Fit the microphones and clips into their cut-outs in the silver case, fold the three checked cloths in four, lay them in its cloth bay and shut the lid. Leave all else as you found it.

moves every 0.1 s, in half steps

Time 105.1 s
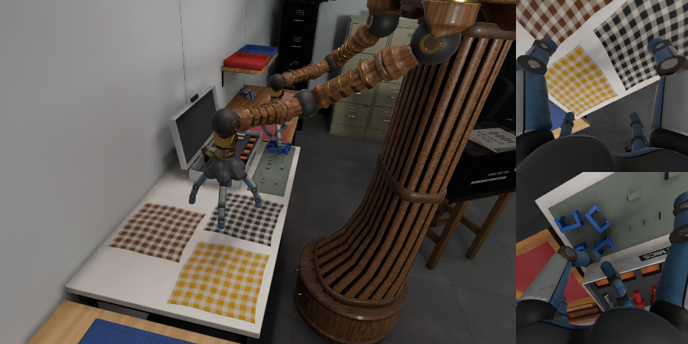C532 R531680637500600500402500481005t500485675i638500664m500509673r363500664e612596702 L483660459500600500502500600195t500610679i610500679m500390679r390500679e553599536

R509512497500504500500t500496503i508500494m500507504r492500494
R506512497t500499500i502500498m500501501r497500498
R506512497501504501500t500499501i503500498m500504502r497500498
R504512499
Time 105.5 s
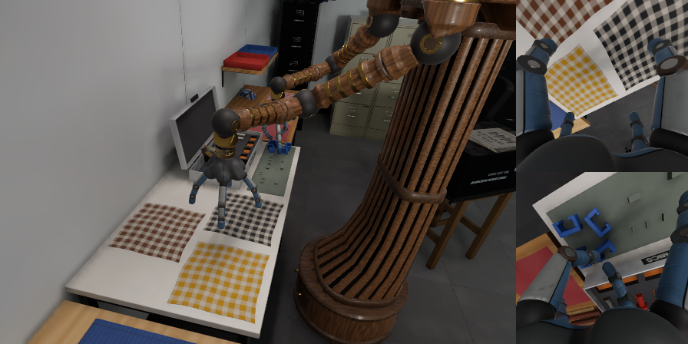C532 R532684637500600500401500484013t500482677i643500660m500514677r357500660e613598701 L483660459500600500502500600195t500610679i610500679m500390679r390500679e553599536

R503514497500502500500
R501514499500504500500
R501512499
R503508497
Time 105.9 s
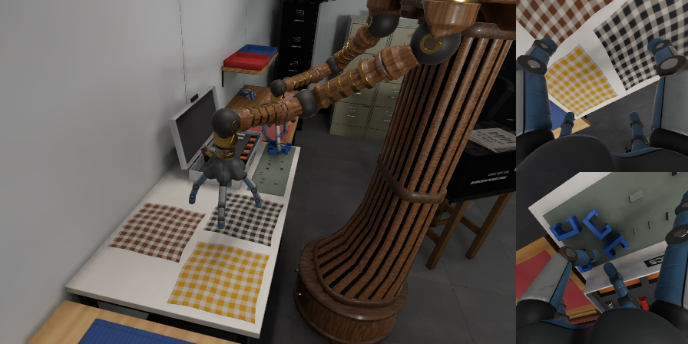C532 R533687637500600500401500486019t500480679i645500659m500519679r354500658e614600700 L483660459500600500502500600195t500610679i610500679m500390679r390500679e553599536

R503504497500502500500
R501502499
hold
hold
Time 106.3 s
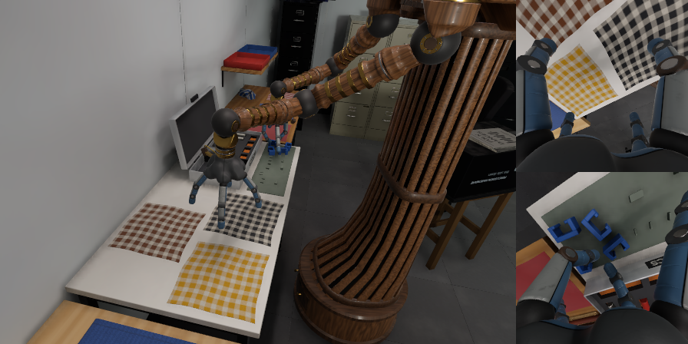C532 R533688637500600500401500487019t500480679i645500659m500519679r354500658e614600700 L483660459500600500502500600195t500610679i610500679m500390679r390500679e553599536

hold
R506500500501502501500
R511500500501506501500
R518500505500510500500
R524500508500512500500
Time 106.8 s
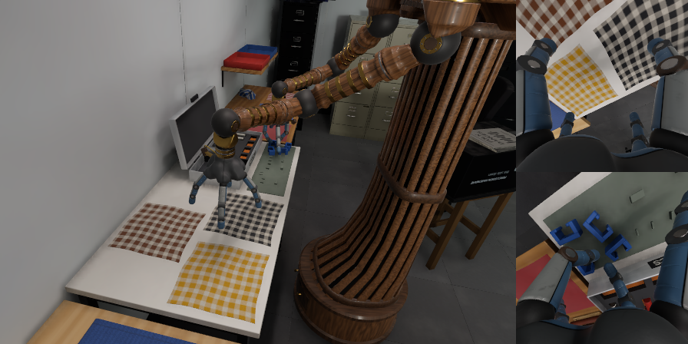C532 R534688638500600500400500491019t500480679i645500659m500519679r354500658e617601700 L483660459500600500502500600195t500610679i610500679m500390679r390500679e553599536

R531500510500516500500
R535502511500520500500
R536504513500520500500
R536502513500520500500e537502501
